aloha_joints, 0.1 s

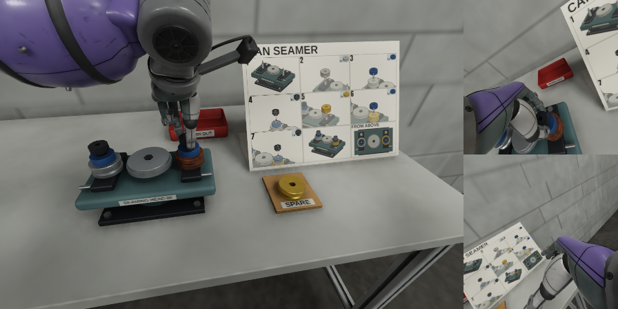R joints 52 69 23 121 -94 74 -105, 495 -299 228, 33 76 -56, 91 -42 -4, 96, tips 15 -12 123, 21 106 124, 4 106 125, -13 107 122. L joints 150 48 -97 119 76 -105 108, 506 202 136, 0 -1 -100, -73 -68 1, 25, tips 15 -27 124, 24 -67 125, 6 -67 125, -10 -40 59. Torso joints 296. Base. Camera 204 25 343, 78 23 -59, 28 -96 0
[2.626, 0.838, -1.692, 2.074, 1.332, -1.841, 1.878, 0.26, 0.015, -0.027, 0.124, 0.024, -0.067, 0.125, 0.006, -0.067, 0.125, -0.010, -0.040, 0.059, 0.905, 1.203, 0.405, 2.104, -1.639, 1.283, -1.841, 1.00, 0.015, -0.012, 0.123, 0.021, 0.106, 0.124, 0.004, 0.106, 0.125, -0.013, 0.107, 0.122, 0.296, 0.000, 0.000, 0.000]

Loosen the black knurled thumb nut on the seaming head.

[2.687, 0.660, -1.823, 1.883, 1.526, -2.000, 2.329, 0.10, 0.016, -0.042, 0.120, 0.023, -0.059, 0.123, 0.006, -0.059, 0.123, -0.010, -0.041, 0.056, 0.904, 1.202, 0.406, 2.104, -1.639, 1.283, -1.842, 1.00, 0.015, -0.012, 0.123, 0.021, 0.106, 0.124, 0.004, 0.106, 0.125, -0.013, 0.107, 0.122, 0.296, 0.000, 0.000, 0.000]
